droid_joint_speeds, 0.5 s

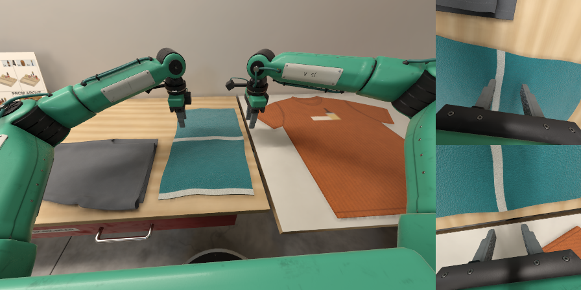R joints 108 36 -102 96 -75 88 -33, 605 -165 236, -1 0 -100, 100 1 -1, 47. L joints 92 27 -79 89 92 -102 -28, 624 106 239, 0 0 -100, 100 -1 0, 45. Torso joints 445. Base. Camera 136 -5 587, 70 -4 -71, -6 -100 0

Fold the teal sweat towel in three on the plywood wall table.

[-0.12, -0.31, 0.03, -0.64, -0.01, 0.05, -0.31, 0.57, 0.00, -0.18, -0.02, -0.57, -0.09, 0.00, -0.40, 0.59, 0.000, 0.000, 0.000, 0.000]
